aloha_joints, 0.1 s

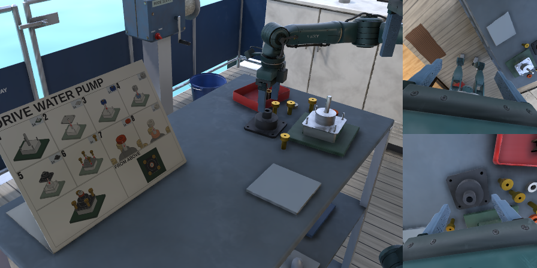R joints 76 49 -71 65 -102 94 52, 556 -396 950, -1 0 -100, -60 -80 0, 87. L joints 120 18 -82 68 -68 115 -123, 472 89 1268, 0 0 -100, 0 -100 0, 110. Torso joints 416. Base. Camera 860 672 1510, -8 -85 -53, -100 9 1
[2.089, 0.310, -1.440, 1.188, -1.188, 2.005, -2.145, 1.00, 1.323, 0.857, -1.240, 1.142, -1.778, 1.636, 0.900, 0.79, 0.416, 0.000, 0.000, 0.000]

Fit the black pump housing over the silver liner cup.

[2.089, 0.311, -1.440, 1.188, -1.188, 2.005, -2.146, 1.00, 1.317, 0.860, -1.241, 1.149, -1.782, 1.626, 0.906, 0.79, 0.416, 0.000, 0.000, 0.000]
